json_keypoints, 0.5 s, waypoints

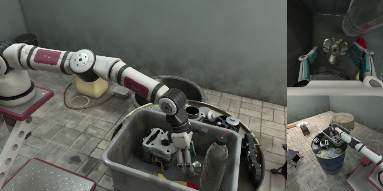R 219 -828 900, -10 -36 -93, -99 -7 13, 92. Camera -371 -897 1612, 74 31 -59, 39 -92 0
{"arm": {"points": [230.1, -784.6, 1011.0, 274.0, -824.1, 892.5, 163.2, -832.4, 907.2]}}

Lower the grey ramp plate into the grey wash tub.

{"arm": {"points": [240.6, -758.0, 1151.1, 288.8, -796.9, 1034.1, 177.8, -806.2, 1045.0]}}
